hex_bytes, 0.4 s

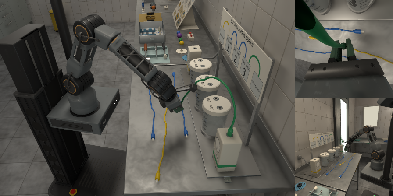R 101 650 780, 42 86 28, 22 21 -95, 16. Base. Camera 795, -3 61 79, 100 5 0

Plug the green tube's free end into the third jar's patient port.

C3090E635640A2C72EFF1800800800
